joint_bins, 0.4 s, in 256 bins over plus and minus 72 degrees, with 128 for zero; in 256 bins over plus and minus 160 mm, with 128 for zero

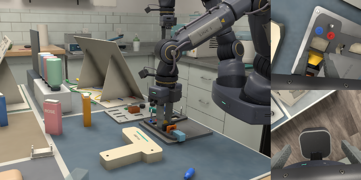R joints -29 27 6 80 -19 85 38, 444 -42 1102, 0 0 -100, 0 -100 0, 110. L joints 23 37 3 79 -24 59 -56, 514 411 888, 0 0 -100, -73 -68 0, 29. Torso joints 495. Base. Camera 652 1169 1195, -6 -96 -26, -100 5 2

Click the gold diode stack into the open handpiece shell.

128 128 128 128 128 128 128 255 128 128 128 128 128 128 128 103 128 128 128 128
